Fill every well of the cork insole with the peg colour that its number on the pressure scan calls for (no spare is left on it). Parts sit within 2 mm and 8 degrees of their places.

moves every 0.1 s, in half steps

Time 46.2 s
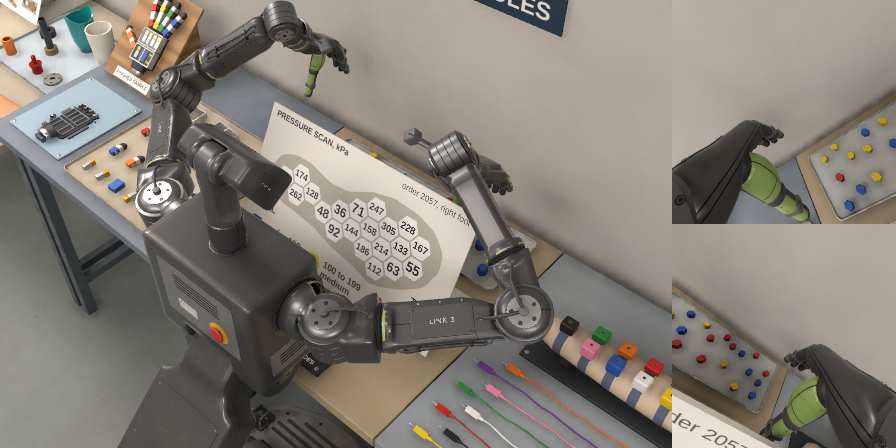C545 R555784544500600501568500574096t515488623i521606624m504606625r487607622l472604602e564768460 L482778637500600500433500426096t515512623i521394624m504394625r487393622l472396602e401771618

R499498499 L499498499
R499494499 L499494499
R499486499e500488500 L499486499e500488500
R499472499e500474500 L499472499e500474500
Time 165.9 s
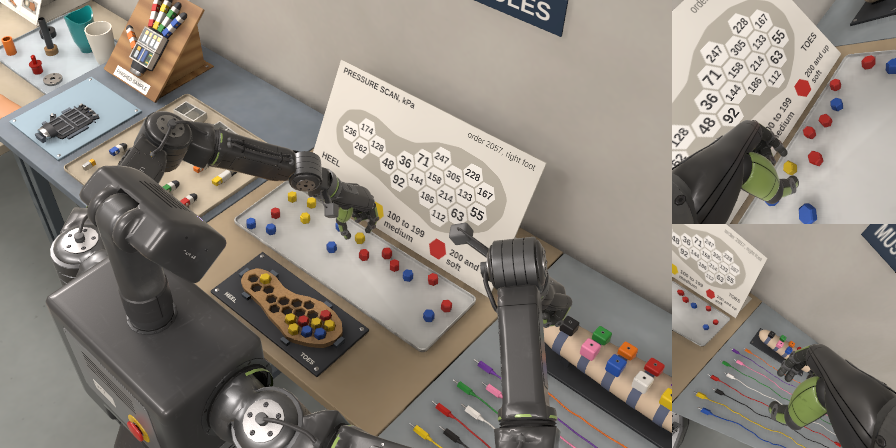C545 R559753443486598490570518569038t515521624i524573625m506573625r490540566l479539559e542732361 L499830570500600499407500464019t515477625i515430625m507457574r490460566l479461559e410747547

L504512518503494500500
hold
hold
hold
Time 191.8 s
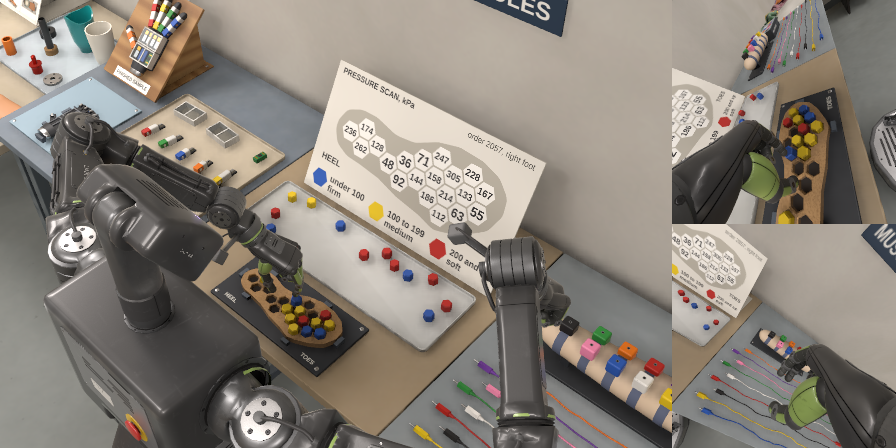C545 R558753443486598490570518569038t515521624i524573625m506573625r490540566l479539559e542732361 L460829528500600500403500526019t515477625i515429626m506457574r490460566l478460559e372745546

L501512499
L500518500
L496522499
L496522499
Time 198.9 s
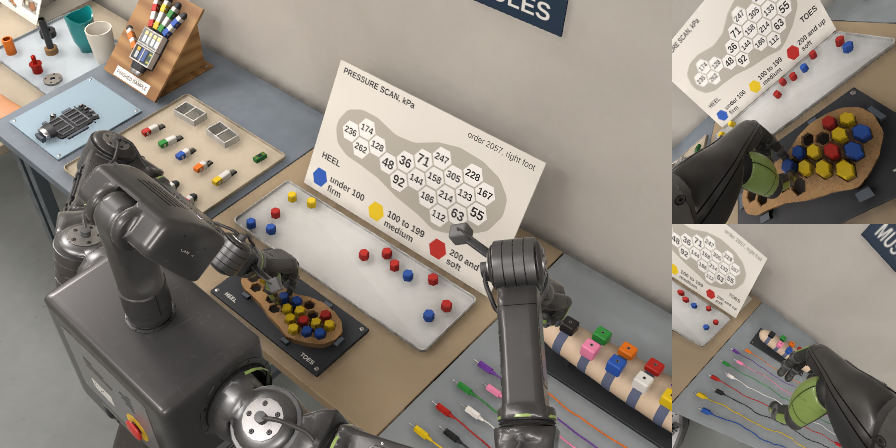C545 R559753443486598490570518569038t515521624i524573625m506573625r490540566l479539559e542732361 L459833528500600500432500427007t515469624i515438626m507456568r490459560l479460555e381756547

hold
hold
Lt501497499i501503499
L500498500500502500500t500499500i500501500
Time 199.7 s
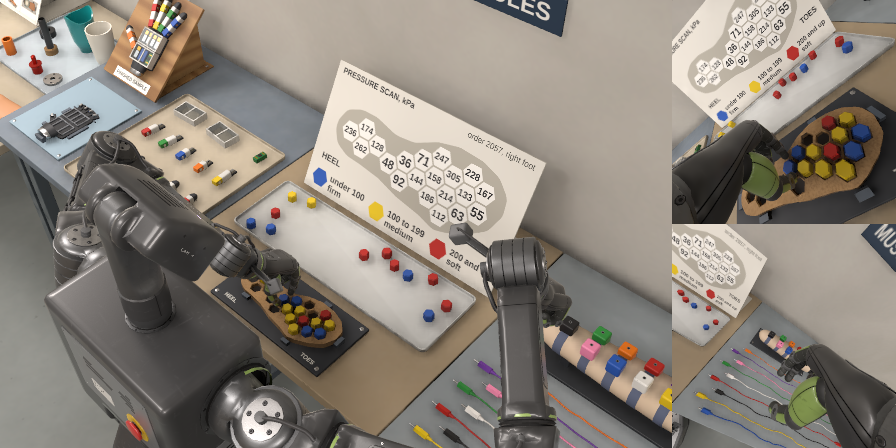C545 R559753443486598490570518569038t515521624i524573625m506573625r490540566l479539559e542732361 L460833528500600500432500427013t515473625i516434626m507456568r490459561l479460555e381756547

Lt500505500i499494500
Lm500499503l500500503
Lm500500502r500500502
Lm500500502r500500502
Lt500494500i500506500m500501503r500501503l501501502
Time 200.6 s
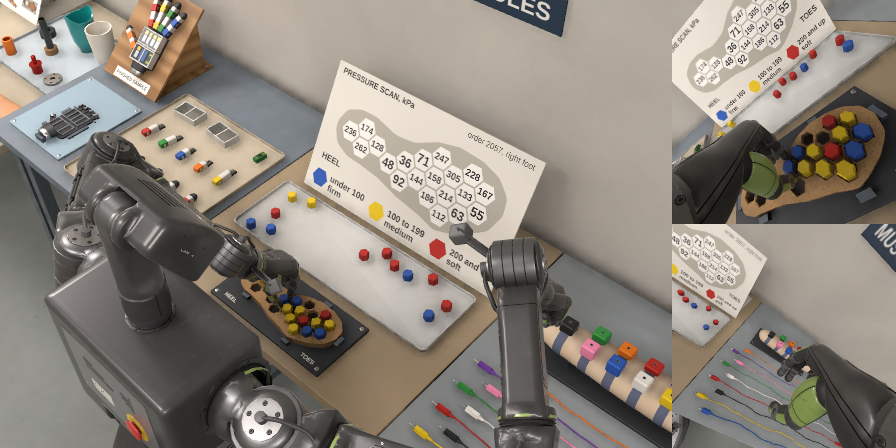C545 R559753443486598490570518569038t515521624i524573625m506573625r490540566l479539559e542732361 L460833528500600500432500427010t515471625i515436626m507457574r490460566l479461560e381757547

Lt500501500i501507500
L499500499t500498499i500504499
Lt500496499m500500499r500499499l500499499
Lm500500498l500499498
Lt500496499r500499498
hold
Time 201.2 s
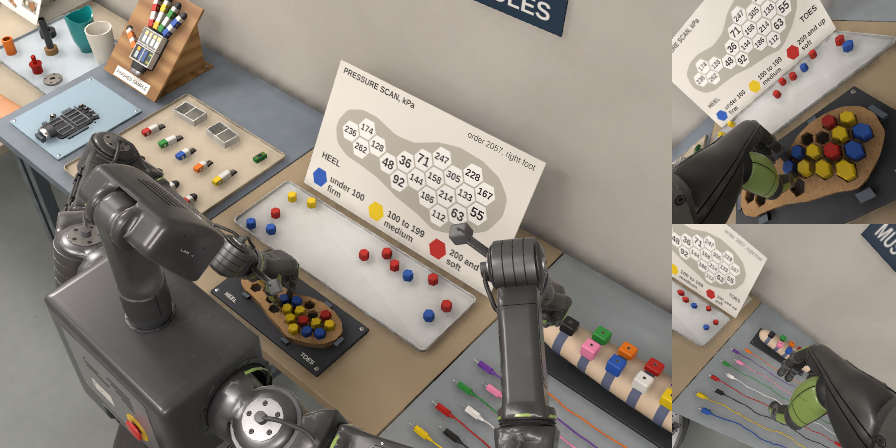C545 R559753443486598490570518569038t515521624i524573625m506573625r490540566l479539559e542732361 L460833528500600500432501427008t515471625i515439626m507457572r490459564l479460558e381757547

L497496500r500500499e507492501
L497492500
L499490499
L499490499
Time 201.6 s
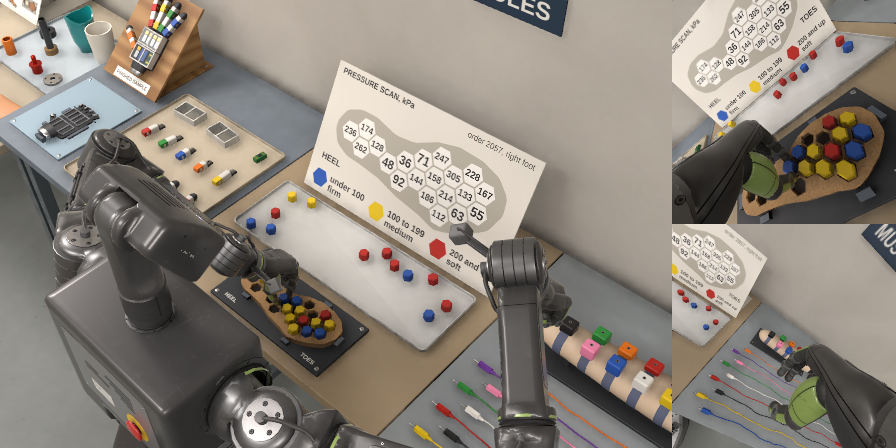C545 R559753443486598489570518569038t515521624i524573625m506573625r490540566l479539559e542732361 L460832528500600500432500427008t515471624i515439626m507457572r490459564l479460558e381755547

hold
hold
hold
L499490501t501495499i501504499m500500498r500500499l500500499
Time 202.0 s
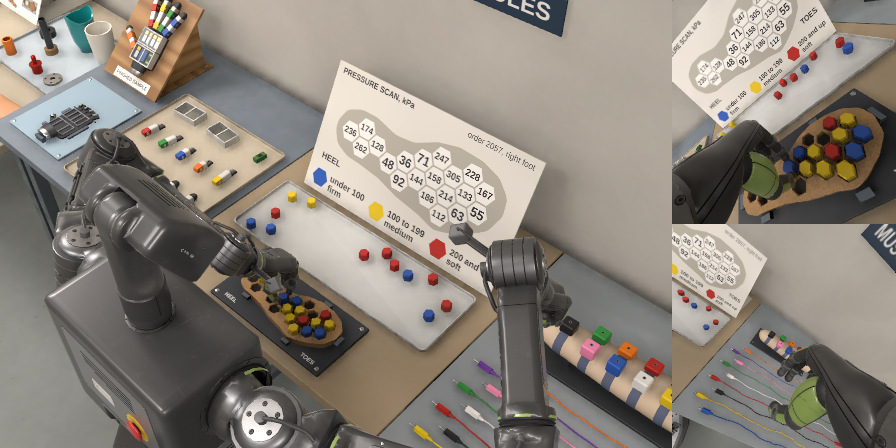C545 R558753443486598490570518569038t515521624i524573625m506573625r490540566l479539559e542732361 L460832528500600500432500427008t515471624i515439626m507457572r490459564l479460558e381755547

L499482501t501494499i501505499r500500498l500500498
L497478500m500500497
L497480500r500500498l501500498
L506484511499502501500t500495499
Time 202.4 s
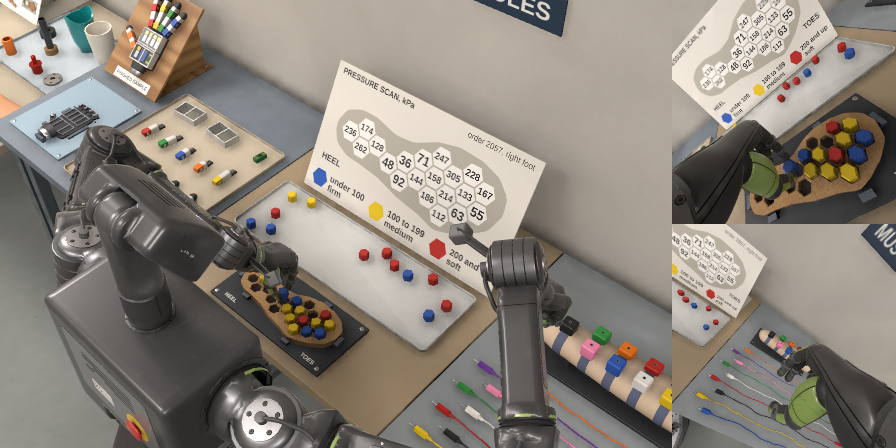C545 R558753443486598490570518569038t515521624i524573625m506573625r490540566l479539559e542732361 L460828528500600500432500427008t515470624i516439626m507457569r490459561l479460556e380753547

L513490527499504501500
L523494548500508500500
L533496566501512499500
L542496583501514499500e513476504
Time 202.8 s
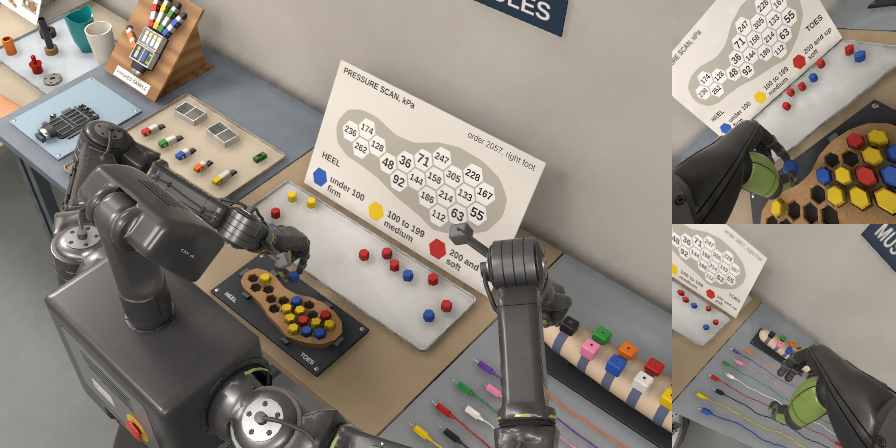C545 R559753443486598490570518569038t515521624i524573625m506573625r490540566l479539559e542732361 L465827538500600500428500431008t515470624i516439626m507457569r490459561l479460555e380751548

L549498593500514500500
L551498597500516500500
L549500596499516499500
L548498597500516497500
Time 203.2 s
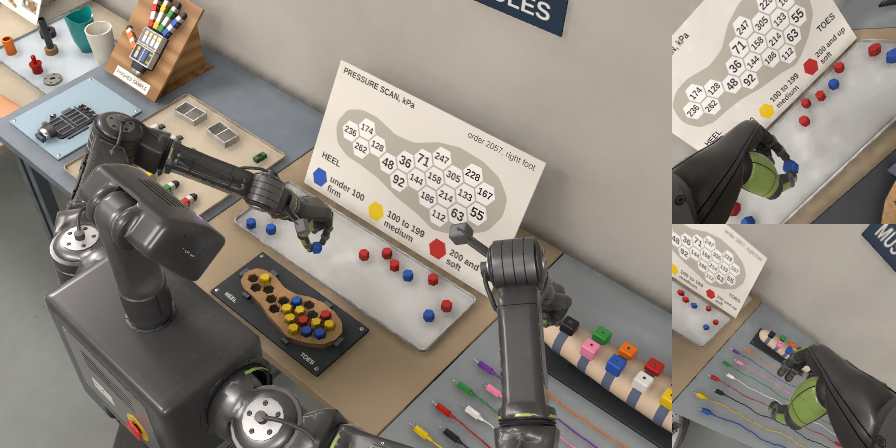C545 R559753443486598489570518569038t515521624i524573625m506573625r490540566l479539559e542732361 L477827561499600499419499441008t515470624i516439626m507457569r490459561l479460555e386747549

L548498594501514499500e557486502
L544500587501514499500
L539500574501512499500
L528506555501508499500
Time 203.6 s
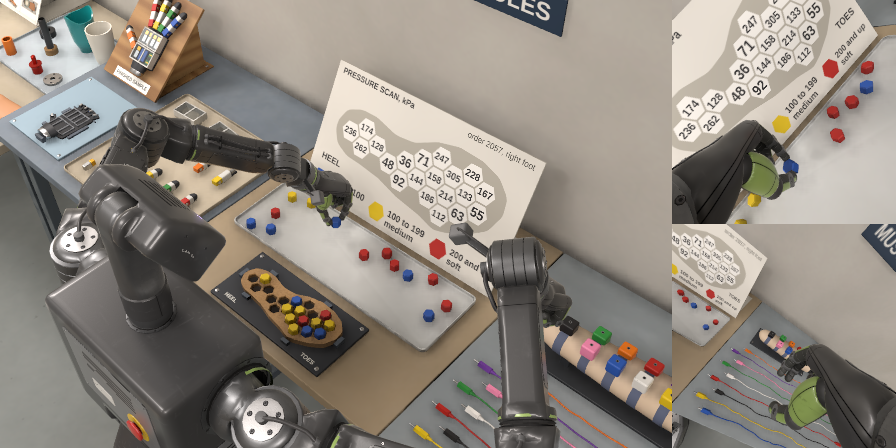C545 R559753443486598489570518569038t515521624i524573625m506573625r490540566l479539559e542732361 L487827579500600499414500449008t515470624i516439626m507457569r490459561l479460555e398745549

L516510535501506499500
L504520516
L499526504
L499526499
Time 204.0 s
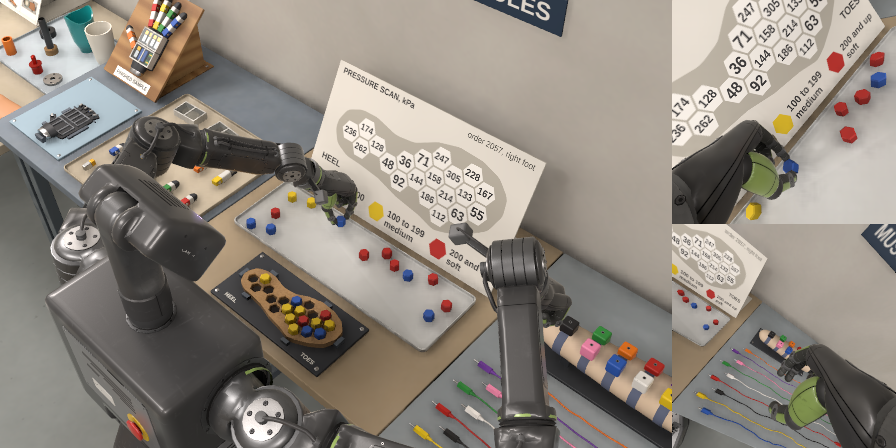C545 R558753443486598490570518569038t515521624i524573625m506573625r490540566l479539559e542732360 L489832583500600500413500451008t515470624i516439626m507457569r490459561l479460555e403750548

L499520499
L496512499
L497506497
hold
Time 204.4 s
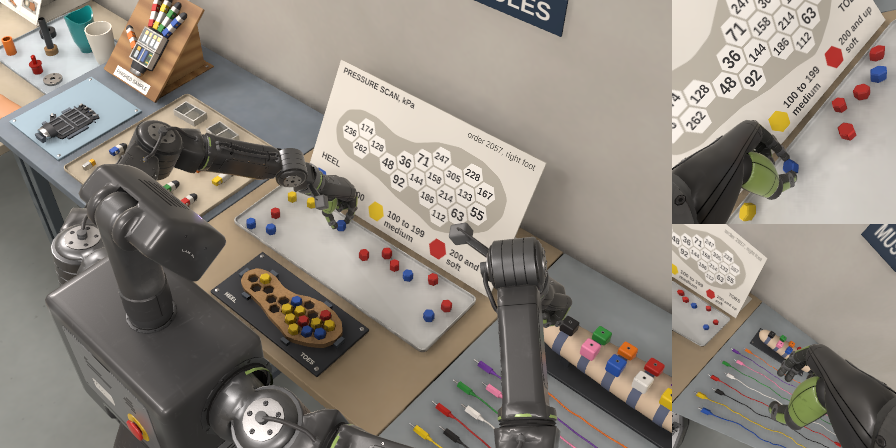C545 R559753443486598490570518569038t515521624i524573625m506573625r490540566l479539559e542732361 L489835583500600500413500451008t515470624i516439626m507457569r490459561l479460555e404752547

hold
L497498500
hold
hold
